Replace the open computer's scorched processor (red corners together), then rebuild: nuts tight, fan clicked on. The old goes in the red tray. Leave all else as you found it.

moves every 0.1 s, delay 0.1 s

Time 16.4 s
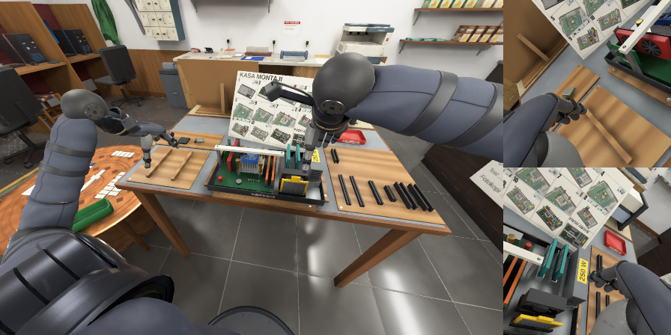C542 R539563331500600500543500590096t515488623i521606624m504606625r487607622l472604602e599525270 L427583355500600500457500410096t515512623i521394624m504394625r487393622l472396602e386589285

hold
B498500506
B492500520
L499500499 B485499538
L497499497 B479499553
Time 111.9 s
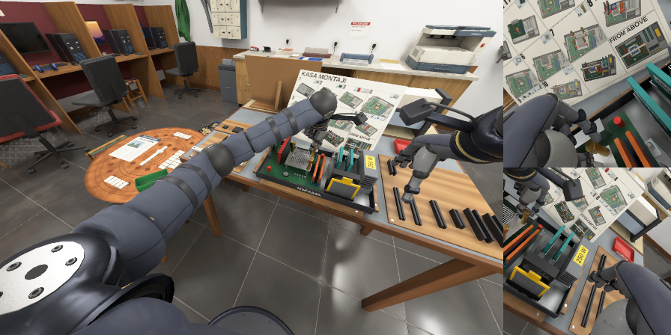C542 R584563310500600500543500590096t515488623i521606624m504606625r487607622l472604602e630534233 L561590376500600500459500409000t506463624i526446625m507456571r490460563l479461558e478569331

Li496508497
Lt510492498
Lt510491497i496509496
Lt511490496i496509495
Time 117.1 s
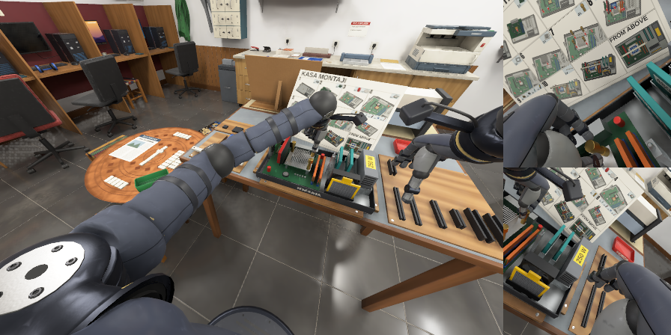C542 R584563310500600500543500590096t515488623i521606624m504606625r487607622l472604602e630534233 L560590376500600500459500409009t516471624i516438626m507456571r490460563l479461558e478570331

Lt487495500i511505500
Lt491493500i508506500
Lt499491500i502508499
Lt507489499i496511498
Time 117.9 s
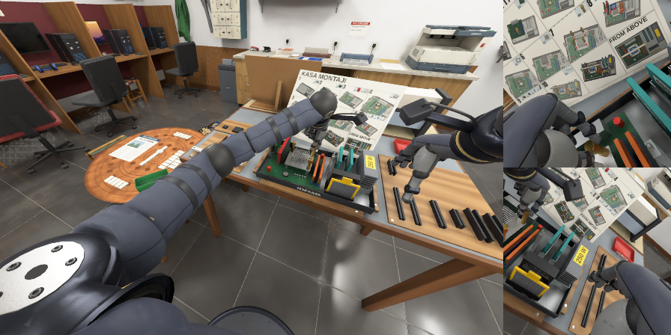C542 R584563310500600500543500590096t515488623i521606624m504606625r487607622l472604602e630534233 L561590376500600500459500409000t506464625i524446626m507456571r490460563l479461558e478569331

Lt510491497
Lt510490497i496509496
Lt510489496
Lt510488496i497511495
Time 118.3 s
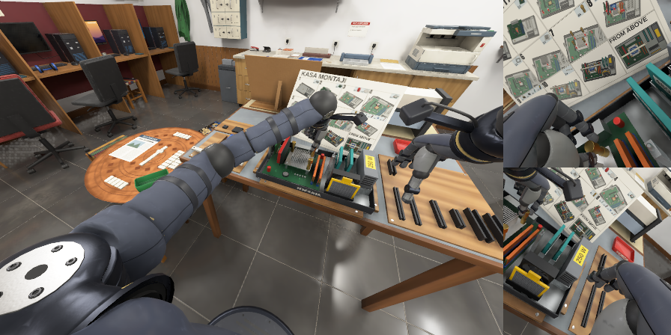C542 R584563310500600500543500590096t515488623i521606624m504606625r487607622l472604602e630534233 L561590376500600500459500409001t509466625i521443626m507456571r490460563l479461558e478569331

hold
Li498512496
Lt502501500i497499500
Lt501504500i498496500
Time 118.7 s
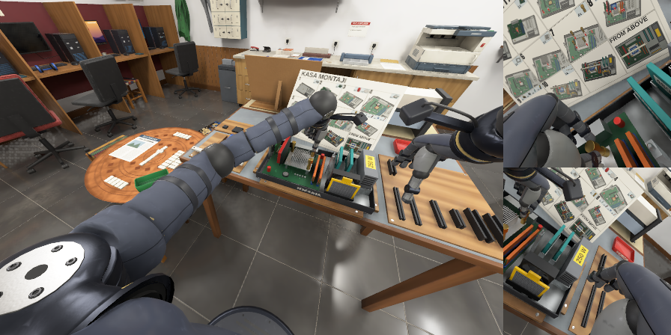C542 R584563310500600500543500590096t515488623i521606624m504606625r487607622l472604602e630534233 L561590376500600500459500409003t515467625i516442626m507456571r490460563l479461558e478569331

Lt500505500i499496500
Lt497503499i503497499
Lt491500500i508500500
Lt488496500i512504500
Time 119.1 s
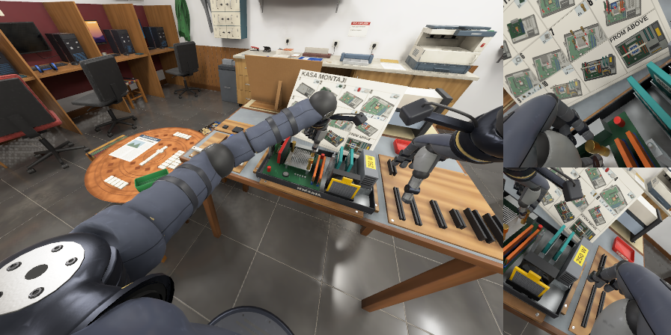C542 R584563310500600500543500590096t515488623i521606624m504606625r487607622l472604602e630534233 L561590376500600500459500409009t513471624i519438626m507456571r490460563l479461558e478570331

Lt488494500i510506500
Lt496492499i504507499
Lt504490499i497510498
Lt510487498i494512496
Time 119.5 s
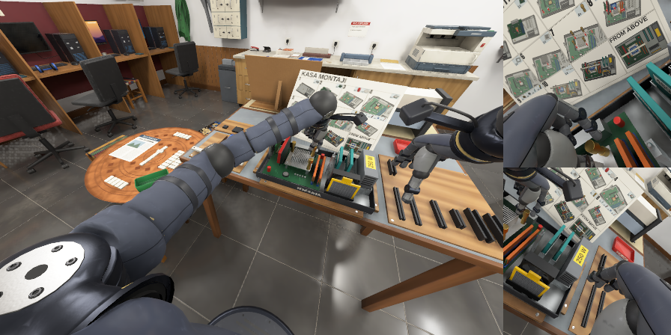C542 R584563310500600500543500590096t515488623i521606624m504606625r487607622l472604602e630534233 L561590376500600500459500409001t503467625i528444625m507456571r490460563l479461558e478569331

Lt512489499i495509497
hold
Lt510492498i496508497
hold
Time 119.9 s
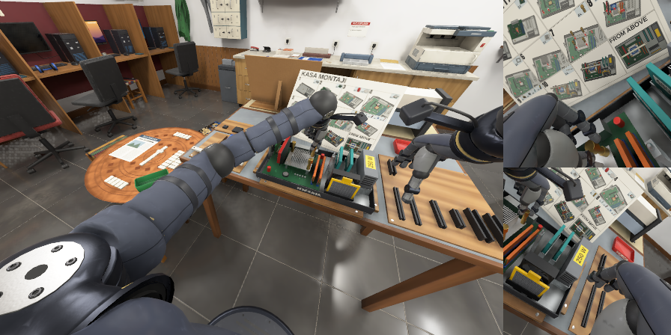C542 R584563310500600500543500590096t515488623i521606624m504606625r487607622l472604602e630534233 L561590376500600500459500409000t507464625i524446626m507456571r490460563l479461558e478569331

Lt510491497i495509496
Lt510490496
Lt510489496i496510495
Lt510488496
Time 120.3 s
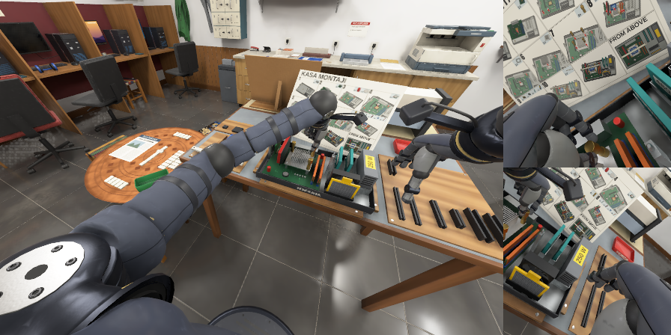C542 R584563310500600500543500590096t515488623i521606624m504606625r487607622l472604602e630534233 L561590376500600500459500409002t510466625i520443626m507456571r490460563l479461558e478569331

Lt508487496i499512496
Lt503487496
Lt501493498i500507498
Lt501502499i500499499
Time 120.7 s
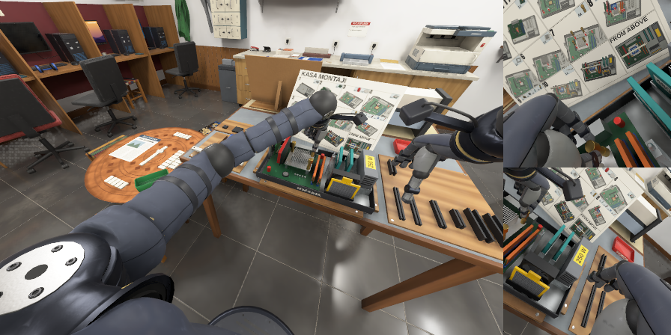C542 R584563310500600500543500590096t515488623i521606624m504606625r487607622l472604602e630534233 L561590376500600500459500409003t515467625i516441626m507456571r490460563l479461558e478569331

Lt501505500i499495500
hold
Li499497500
Lt499501500i500499500
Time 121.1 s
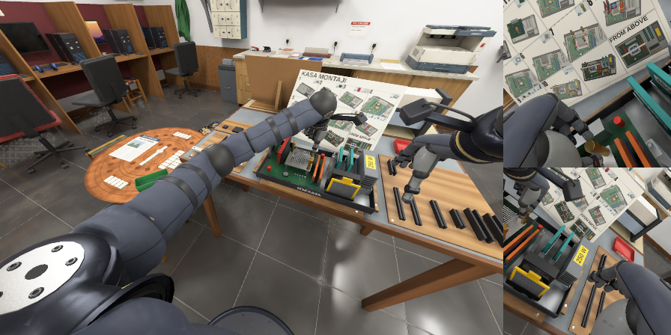C542 R584563310500600500543500590096t515488623i521606624m504606625r487607622l472604602e630534233 L561590376500600500459500409010t516472625i515437626m507456571r490460563l479461558e478570331

hold
Lt500499500
Lt500499500i500499500m499500502r500500502l500500501
Ll500500502
Lt500498500i500503500m499500503r500499503
Lt499495500i500506500
Li500507500m500500501
Lt500495500i501507500
Lt501497499i501505498r500500499
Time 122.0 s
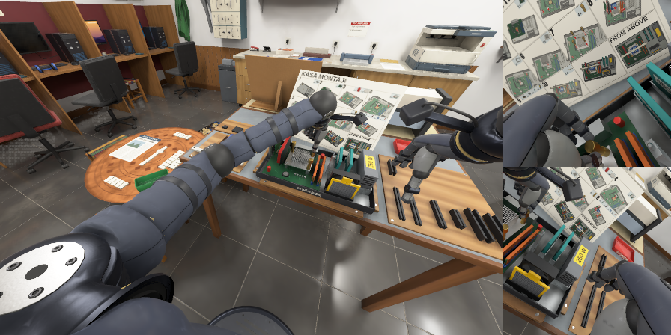C542 R584563310500600500543500590096t515488623i521606624m504606625r487607622l472604602e630534233 L561590376500600500459500409005t515468625i515440626m506456574r490459566l479461560e478569331

Lt501493497i502509496m500500498r500500498l500500498
Lt501488496i502513495m500500497r500500497
Lr500500497l501500497
Lm500500497r499500497
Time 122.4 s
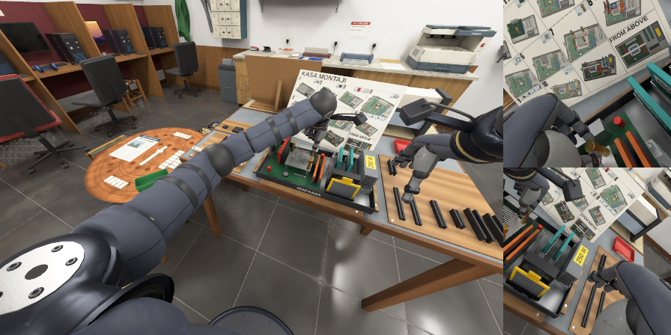C542 R584563310500600500543500590096t515488623i521606624m504606625r487607622l472604602e630534233 L561590376500600500459500409004t515468624i516441626m506456573r491459565l479461558e478569331

Lm500500497r499500497l501499497
Lm500500497r500500497
Lm500500497r500500497l500500498
Lm500500497r500499497l500500498
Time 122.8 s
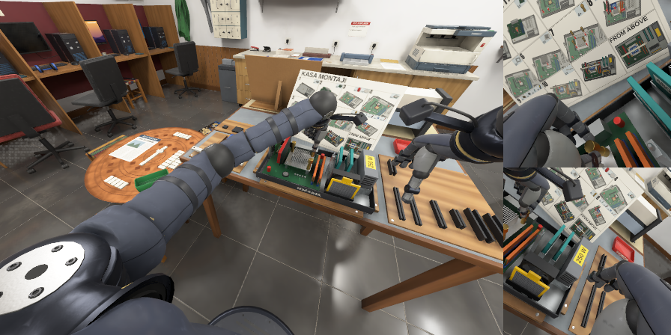C542 R584563310500600500543500590096t515488623i521606624m504606625r487607622l472604602e630534233 L561590376500600500459500409003t515467624i516442626m506456569r490459561l479460555e478570331

hold
Lm500500497r500499497l500499498
hold
hold
Lm500500497r500499499l500499499
